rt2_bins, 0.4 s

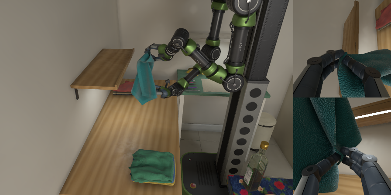R 503 70 258, 93 25 28, 27 -96 -1, 0, tips 0 -11 146, 12 5 147, -12 5 147. L 494 99 505, 79 -58 -20, -24 0 -97, 0, tips 0 7 145, 12 -4 146, -12 -5 147. Base. Camera 398 1243 891, 8 -86 -51, -100 -9 -1

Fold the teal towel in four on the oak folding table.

0 123 100 130 92 128 128 255 128 128 128 128 128 128 128 128 128 124 130 121 128 128 121 255 128 128 128 128 128 128 128 128 128 128 128 128
